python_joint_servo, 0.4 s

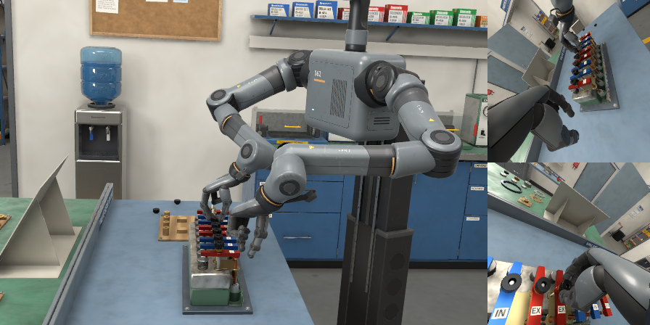R joints 59 31 -92 109 35 -104 145, 466 -33 180, 1 1 -100, 66 -75 0, 17, tips 17 30 123, 25 64 125, 6 63 124, -13 42 57. L joints 15 65 -24 103 90 -58 -60, 539 300 217, 17 4 -98, -25 97 0, 13, tips 16 -26 123, 25 -67 125, 6 -43 74, -13 -40 67. Torso joints 890. Base. Camera 1129 1417 719, -44 -87 -23, -89 45 5
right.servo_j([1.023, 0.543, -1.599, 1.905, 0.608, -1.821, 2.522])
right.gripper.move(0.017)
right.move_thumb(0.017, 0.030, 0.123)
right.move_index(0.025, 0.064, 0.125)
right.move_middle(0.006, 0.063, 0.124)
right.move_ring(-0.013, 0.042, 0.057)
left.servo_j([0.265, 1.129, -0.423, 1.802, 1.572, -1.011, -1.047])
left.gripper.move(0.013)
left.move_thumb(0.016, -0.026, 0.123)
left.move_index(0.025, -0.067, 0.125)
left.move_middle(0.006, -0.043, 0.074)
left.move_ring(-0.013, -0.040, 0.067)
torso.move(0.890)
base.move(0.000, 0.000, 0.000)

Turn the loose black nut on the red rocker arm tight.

right.servo_j([0.969, 0.415, -1.461, 1.738, 0.776, -2.005, 2.797])
right.gripper.move(0.002)
right.move_thumb(0.019, 0.041, 0.120)
right.move_index(0.025, 0.059, 0.123)
right.move_middle(0.006, 0.059, 0.123)
right.move_ring(-0.013, 0.041, 0.058)
left.servo_j([0.265, 1.128, -0.425, 1.803, 1.570, -1.010, -1.045])
left.move_ring(-0.013, -0.040, 0.066)
